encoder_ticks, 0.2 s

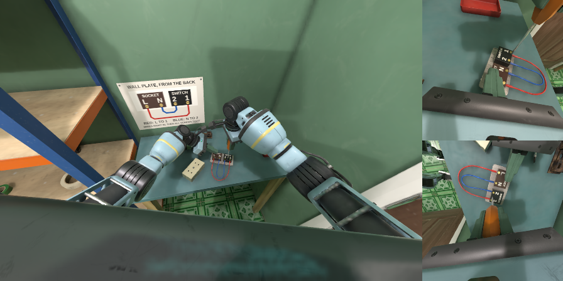R joints 64 3 -51 68 42 -104 -66, 524 -38 949, 5 -1 -100, 92 38 4, 23. L joints 54 3 -26 36 76 -71 -89, 564 33 844, 5 -80 -60, -100 -6 0, 0. Torso joints 520. Base. Head 6 47. Camera 86 8 1444, 68 7 -73, 10 -100 0
2777,2078,1463,2820,2525,869,1297,23,2657,2079,1751,2453,2908,1242,1032,0,520,0,0,2048,2113,2584

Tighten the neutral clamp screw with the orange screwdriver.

2804,2094,1413,2821,2576,897,1033,0,2658,2078,1749,2445,2904,1243,1031,0,519,0,0,2048,2113,2584
